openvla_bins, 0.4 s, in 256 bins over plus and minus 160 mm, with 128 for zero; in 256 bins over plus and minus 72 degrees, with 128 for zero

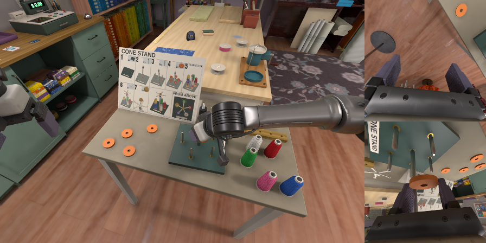R 64 38 555, -27 24 93, -87 37 -34, 51. L -340 27 348, 0 68 73, 94 -25 23, 94. Base. Head -20 47. Camera 607, 0 -68 -73

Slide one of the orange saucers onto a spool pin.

169 111 169 128 114 113 124 128 128 128 128 128 128 255 128 128 128 128 128
